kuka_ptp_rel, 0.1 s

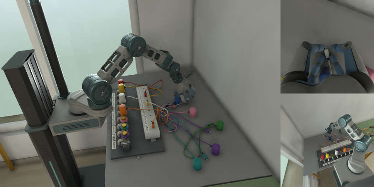R joints 47 -71 47 90 2 19 139, 675 85 15, 38 13 -91, -39 -88 -29, 34, tips 0 -27 157, 27 0 158, 0 26 157, -26 0 157. Torso joints 585. Base. Camera 291 -1046 782, 7 85 -52, 98 -14 -10

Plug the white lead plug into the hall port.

PTP_REL {A1 -0.05, A2 0.09, A3 0.11, A4 -0.10, A5 -0.01, A6 0.00, A7 -0.03}
GRIP(26.5)
SET_thumb({thumb_x 0.0, thumb_y 2.6, thumb_z 0.0})
SET_index({index_x -2.7, index_y 0.0, index_z -0.1})
SET_middle({middle_x 0.0, middle_y -3.0, middle_z 0.0})
SET_ring({ring_x 2.5, ring_y 0.0, ring_z 0.0})
